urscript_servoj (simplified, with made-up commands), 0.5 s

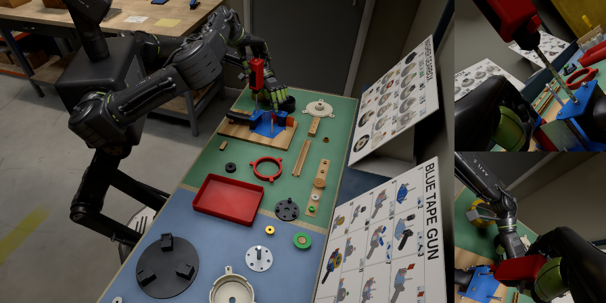R joints 116 2 -97 88 81 -63 37, 484 132 267, 22 -17 -96, 65 76 1, 35, tips 14 20 124, 20 70 125, 4 71 125, -13 71 122, -27 86 110. L joints 64 42 -78 66 -21 51 83, 570 116 80, 16 -63 -76, -18 73 -65, 0, tips 21 -44 80, 17 -48 124, 6 -43 75, -10 -40 66, -22 -39 60. Torso joints 437. Base. Camera 403 -824 799, -3 71 -70, 100 -3 -7
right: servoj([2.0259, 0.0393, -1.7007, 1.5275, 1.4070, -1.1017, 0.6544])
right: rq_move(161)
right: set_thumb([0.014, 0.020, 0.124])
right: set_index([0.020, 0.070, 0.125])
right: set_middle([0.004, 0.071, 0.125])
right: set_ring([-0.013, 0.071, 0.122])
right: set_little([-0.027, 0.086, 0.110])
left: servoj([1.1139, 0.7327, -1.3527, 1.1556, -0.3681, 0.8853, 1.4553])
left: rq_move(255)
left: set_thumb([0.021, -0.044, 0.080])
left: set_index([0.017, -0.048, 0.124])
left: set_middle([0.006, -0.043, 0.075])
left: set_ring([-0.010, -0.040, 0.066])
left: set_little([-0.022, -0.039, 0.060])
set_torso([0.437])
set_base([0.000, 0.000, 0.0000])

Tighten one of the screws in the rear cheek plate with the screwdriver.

right: servoj([2.0174, 0.0367, -1.7085, 1.5258, 1.4016, -1.0976, 0.6557])
right: rq_move(201)
right: set_thumb([0.018, 0.064, 0.106])
right: set_index([0.020, 0.046, 0.117])
right: set_middle([0.004, 0.057, 0.120])
right: set_ring([-0.012, 0.064, 0.120])
right: set_little([-0.028, 0.087, 0.110])
left: servoj([1.1084, 0.7307, -1.3579, 1.1470, -0.3734, 0.8880, 1.4514])
left: set_index([0.019, -0.036, 0.119])
left: set_ring([-0.010, -0.040, 0.067])
set_base([0.000, 0.000, 0.0003])
